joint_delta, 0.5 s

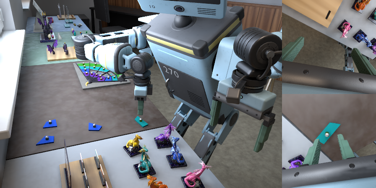R joints 116 17 -92 130 -94 90 -26, 301 -25 864, -1 0 -100, -66 -76 1, 40. L joints 34 111 12 118 116 -94 30, 368 429 1050, 0 0 -100, 0 -100 0, 110. Torso joints 368. Base. Camera 834 655 1388, -55 -70 -46, -80 60 3

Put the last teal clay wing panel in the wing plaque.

R493489492493488498499500 L500499500500500500500500 B500500500
